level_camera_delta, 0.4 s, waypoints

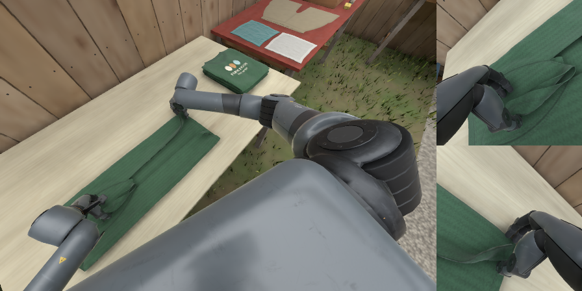R -185 623 533, 13 99 -10, -76 17 63, 50, tips 17 14 124, 27 80 124, 6 80 125, -16 80 121. L -423 619 74, 13 99 -10, 78 -16 -61, 50, tips 17 -13 124, 27 -80 125, 6 -80 125, -16 -81 121. Base. Camera 1452, 0 87 49, 100 0 0

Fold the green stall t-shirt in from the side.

R583500424500500500501t500500500i500500501m500500500r500499500 L591490437501502501499t500500500i500500500m500500500r500500500 B500500500
